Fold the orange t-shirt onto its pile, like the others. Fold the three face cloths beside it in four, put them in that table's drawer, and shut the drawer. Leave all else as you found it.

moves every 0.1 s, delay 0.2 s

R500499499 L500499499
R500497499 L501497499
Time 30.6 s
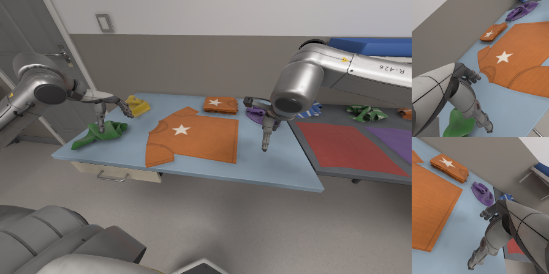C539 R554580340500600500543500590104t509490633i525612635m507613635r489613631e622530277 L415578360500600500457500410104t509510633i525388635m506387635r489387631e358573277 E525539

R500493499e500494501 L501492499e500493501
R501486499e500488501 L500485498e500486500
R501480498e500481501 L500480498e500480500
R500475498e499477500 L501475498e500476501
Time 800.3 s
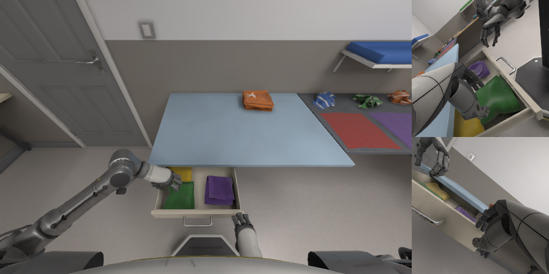C548 R531664271499583556498444583025t515530634i524571635m506571636r488572632e620631234 L460654305508600500400508499050t513482634i525416635m506416635r488416631e374621245 E500548

R470506496 L486483500500499498500
R470505496e471515488 L484484501500498498500
R470504496500500500500e472513482 L480484500500497498500
R471504496 L477484501500497498500
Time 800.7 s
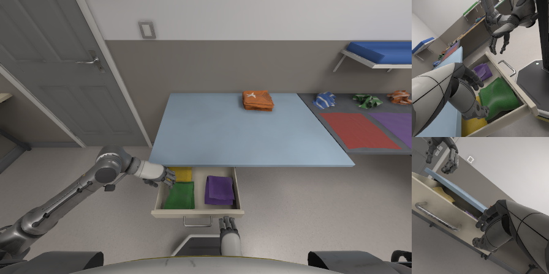C548 R518667270500581559500441581025t515530634i524571635m506571636r488572632e606640228 L455646306512599500401512499050t513482634i525416635m506416635r488416631e369615244 E500548

R471504497 L473485502500498498500
R471504498 L470486502500498498500
R471503498 L467486503500497498500
R473502497 L466487502500497498500e489482483
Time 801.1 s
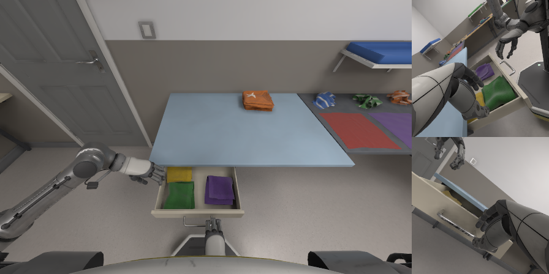C548 R503669269501581559500441581025t515530634i524571635m506571636r488572632e590646222 L443639307515599501401515495050t513482634i525416635m506416635r488416631e361605238 E500548

R478502498 L471490501500498499500
R484501499 L479493501500499499500
R492500499e492502503 L490496501
L498498500
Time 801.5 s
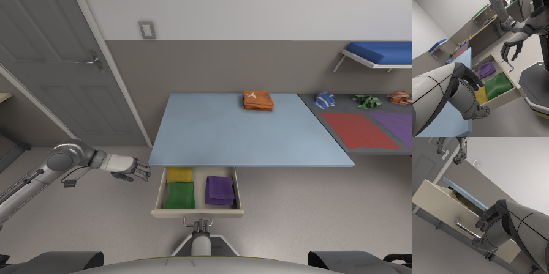C548 R494670269501581559500441581025t515530634i524571635m506571636r488572632e582648221 L431635308518598502402518492050t513482634i525416635m506416635r488416631e358600233 E500548

hold
L501499499
hold
hold
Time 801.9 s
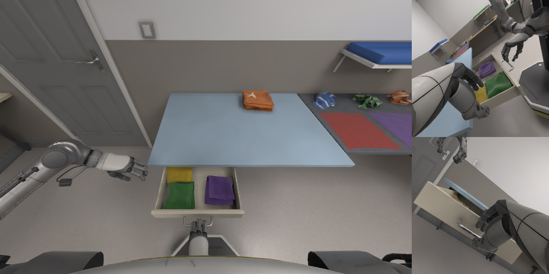C548 R493670269500581559500441581025t515530634i524571635m506571636r488572632e580648222 L429635308518598502402518492050t513482634i525416635m506416635r488416631e357598232 E500548

R501501501
R501503502
R501506503
R501507504
R501507505
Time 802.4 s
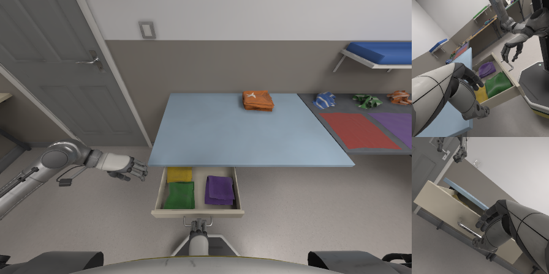C548 R493672270500581559500441581025t515530634i524571635m506571636r488572632e580648222 L429635308518598502402518491050t513482634i525416635m506416635r488416631e357598232 E500548

R501507505
R502507505
R502507504
R501506503
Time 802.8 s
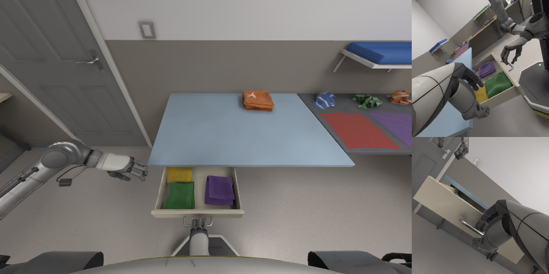C548 R493675272500581559500441581025t515530634i524571635m506571636r488572632e580648224 L429635308518598502402518491050t513482634i525416635m506416635r488416631e357598232 E500548

R500504502
hold
R501500500
hold
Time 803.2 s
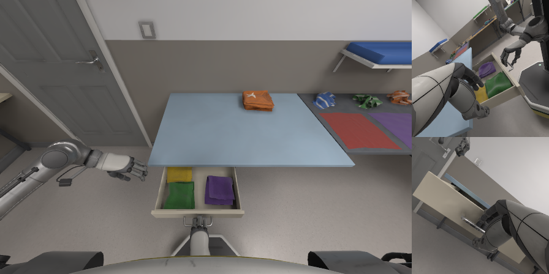C548 R493677273500581559500441581025t515530634i524571635m506571636r488572632e580648224 L429635308518598502402518491050t513482634i525416635m506416635r488416631e357598232 E500548

hold
Rt500502500m500497499r500497500
Rt501505500i500497500m500494499r500494500
hold
Rt501504500i500497500m500496500r500494500
Rt501504500i500497500m500496500r500494500
Rt501504500i500497500m500496500r500494500
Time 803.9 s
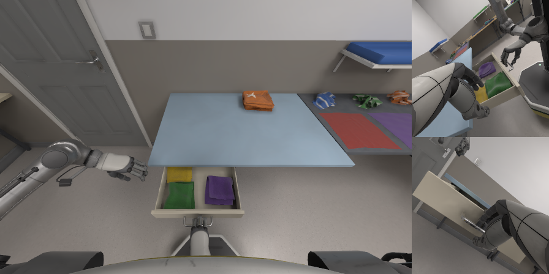C548 R493677273500581559500441581017t516534634i524568635m506565635r488567632e580648224 L429635308518598502402518491050t513482634i525416635m506416635r488416631e357598232 E500548

Rt501504500i500496500m500496500r500496499
Rt501504500i500496500m500496500r500499499
Rt501504500i500496500m500496500
Rt501504500i500496500m500496500
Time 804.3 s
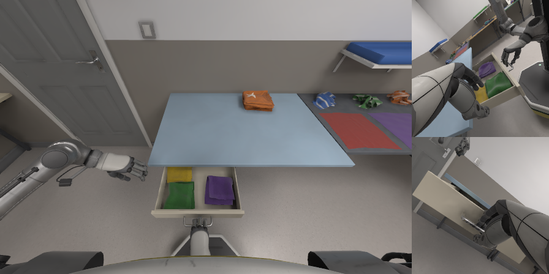C548 R493677273500581559500441581008t517539634i524565635m506561635r488563632e580648224 L429635308518598502402518491050t513482634i525416635m506416635r488416631e357598232 E500548

Rt501504500i500496500m500495500
Rt501504500i500496500m500501500
Rt500501500i500499500m500499500
Rt501508497i499495498m500497498r500498499
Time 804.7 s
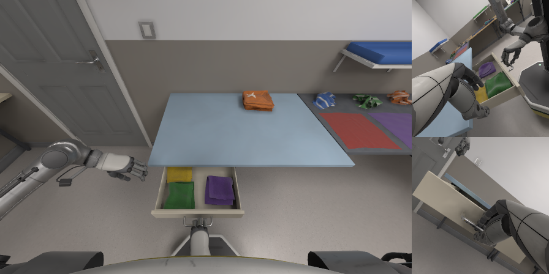C548 R493677273500581559500441581000t517544634i525561636m506557636r488563632e581648224 L429635308518598502402518491050t513482634i525416635m506416635r488416631e357598232 E500548

Rt502521490i498487494m500492496r500496498
Rt504533481i497480490m499489493r500494498
Rt504533480i496479489m499488493
Rt504532481i495480490
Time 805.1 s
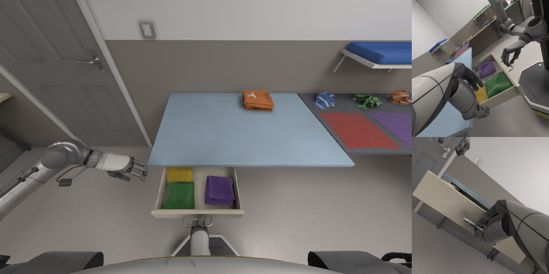C548 R493677273500581559500441581000t518549632i526558634m506556634r488562631e581648224 L429635308518598502402518491050t513482634i525416635m506416635r488416631e357598231 E500548

Rt503530482m500492496r501495498
Rt503530483
Rt503530482
Rt503530483
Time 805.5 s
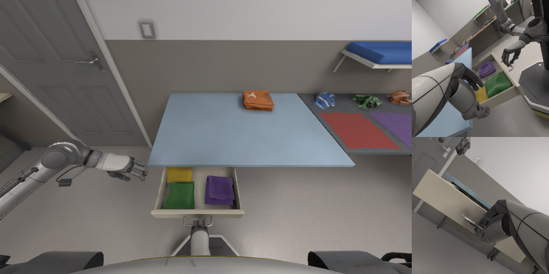C548 R494678273500581559500441581000t519551631i521559634m505554633r489560631e581648224 L429635308518598502402518491050t513482634i525416635m506416635r488416631e357598231 E500548

Rt504531482i500479490
Rt504531482
Rt504530481m501492496
Rt504530482m501491496
R500496499t504530482
R499496501t503530482m499491495
R499496503t504530482
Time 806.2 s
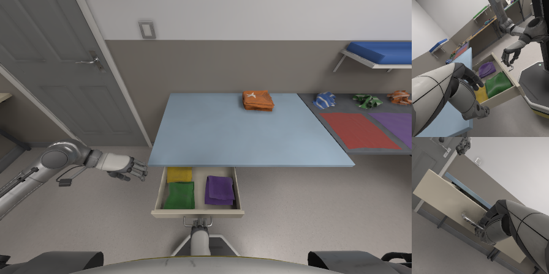C548 R494678273500581559500441581000t519551631i523559634m507554634r489560631e581648224 L429635308518598502402518491050t513482634i525416635m506416635r488416631e357598231 E500548

R500496506t504531482
R500496510t504531481
R500496514t504532481
R500496518t504533481
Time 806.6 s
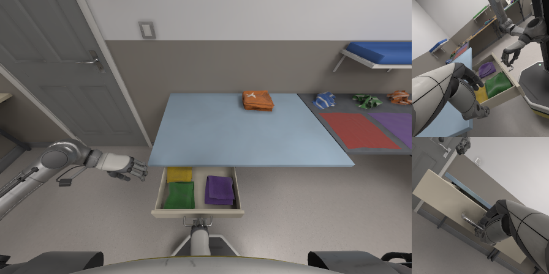C548 R493678275500581559499441581000t519549632i523557634m507552633r489558630e581648226 L429635309518598502402518492050t513482634i525416635m506416635r488416631e357598232 E500548

R500496521t504533481
R500496523t504533481
R500496524t504533481
R500496525t504534481
